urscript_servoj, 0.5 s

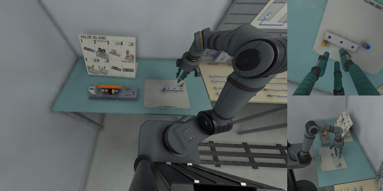R joints 63 -76 11 108 -20 66 -70, 461 -69 105, 9 0 -100, -91 41 -8, 34. Torso joints 683. Base. Camera 6 172 646, 49 2 -87, 4 -100 0
servoj([1.0917, -1.3243, 0.1950, 1.8808, -0.3437, 1.1489, -1.2164])
rq_move(188)
set_torso([0.683])
set_base([0.000, 0.000, 0.0000])

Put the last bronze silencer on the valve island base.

servoj([1.2024, -1.2869, 0.3630, 1.7721, -0.3249, 1.1788, -1.6018])
